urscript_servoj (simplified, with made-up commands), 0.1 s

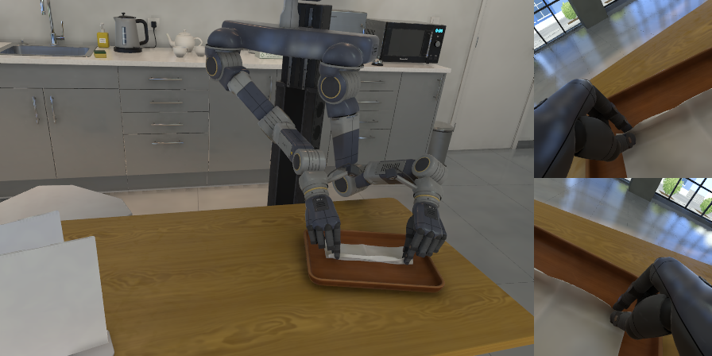R joints -72 64 50 33 -48 -34 24, 466 394 32, 7 33 -94, 85 47 23, 0, tips 15 38 125, 17 51 126, 6 43 68, -10 41 60, -21 40 55. L joints 83 20 -19 95 45 -77 -26, 382 545 31, 32 -13 -94, -85 -47 -23, 0, tips 15 -39 125, 17 -53 126, 6 -44 68, -10 -41 61, -22 -40 54. Torso joints 475. Camera 1272 625 583, -80 -43 -41, -50 87 7
right: servoj([-1.2539, 1.1144, 0.8757, 0.5717, -0.8351, -0.5989, 0.4168])
right: rq_move(255)
right: set_thumb([0.015, 0.038, 0.125])
right: set_index([0.017, 0.051, 0.126])
right: set_middle([0.006, 0.043, 0.068])
right: set_ring([-0.010, 0.041, 0.060])
right: set_little([-0.021, 0.040, 0.055])
left: servoj([1.4412, 0.3463, -0.3265, 1.6620, 0.7784, -1.3379, -0.4526])
left: rq_move(255)
left: set_thumb([0.015, -0.039, 0.125])
left: set_index([0.017, -0.053, 0.126])
left: set_middle([0.006, -0.044, 0.068])
left: set_ring([-0.010, -0.041, 0.061])
left: set_little([-0.022, -0.040, 0.054])
set_torso([0.475])

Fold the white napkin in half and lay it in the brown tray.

right: servoj([-1.1887, 1.1453, 0.8456, 0.4432, -0.8976, -0.5387, 0.4955])
right: rq_move(254)
right: set_thumb([0.016, 0.045, 0.123])
right: set_index([0.018, 0.044, 0.123])
left: servoj([1.4167, 0.3615, -0.3307, 1.6134, 0.7771, -1.2901, -0.4555])
left: set_thumb([0.015, -0.045, 0.123])
left: set_index([0.018, -0.045, 0.124])
left: set_little([-0.021, -0.041, 0.054])
